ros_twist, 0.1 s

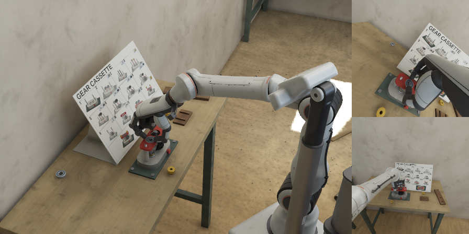R 524 271 103, 0 4 -100, 85 53 2, 15, tips 24 39 155, 25 89 157, 9 63 92, -14 60 82, -31 58 74. Base. Camera -624 947 1246, 65 -44 -62, -57 -82 -1

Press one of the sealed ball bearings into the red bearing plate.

twist: {linear: {x: 0.001, y: 0.001, z: 0.048}, angular: {x: 0.00, y: 0.00, z: 0.00}}
gripper: {position: 0.021}
thumb: {thumb_x: -0.010, thumb_y: -0.023, thumb_z: 0.000}
index: {index_x: -0.010, index_y: 0.050, index_z: 0.000}
middle: {middle_x: 0.000, middle_y: -0.010, middle_z: 0.029}
ring: {ring_x: 0.002, ring_y: -0.010, ring_z: 0.032}
little: {little_x: -0.006, little_y: -0.010, little_z: 0.018}
cmd_vel: {linear: {x: 0.000, y: 0.000}, angular: {z: 0.00}}
